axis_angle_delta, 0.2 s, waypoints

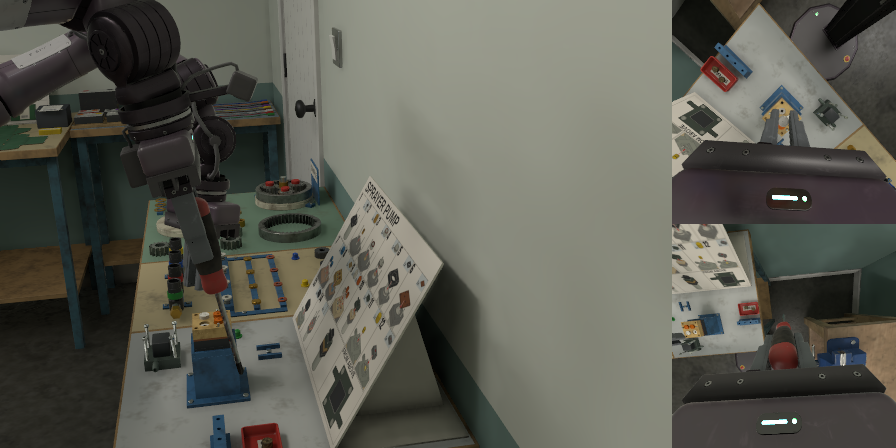R 482 -271 366, 21 0 -98, 7 -100 1, 29. L 446 49 192, -16 -15 -98, -70 72 0, 14. Base. Camera 548 -1034 646, 9 94 -33, 99 -11 -3

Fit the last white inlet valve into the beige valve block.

right position: 0.1 0.0 0.0; gripper: 0.0
left position: 0.2 0.1 -2.6; rotation: -0.95 -0.32 -0.06 0.1; gripper: 1.1
base: 0.0 0.0 0.0
